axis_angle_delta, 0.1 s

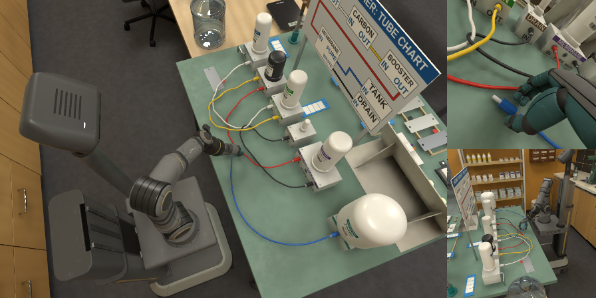R 344 203 18, 9 12 -99, 92 -38 4, 25, tips 13 21 104, 20 58 105, 6 58 105. Base. Camera 162 -207 1043, 14 39 -91, 94 -34 0

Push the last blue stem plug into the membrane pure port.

position: 0.0 0.0 -0.5; rotation: 0.80 -0.43 0.42 0.1; gripper: 2.5; thumb: 0.0 0.0 0.0; index: 0.0 0.0 0.0; middle: -0.1 0.0 0.0
base: 0.0 0.0 0.0
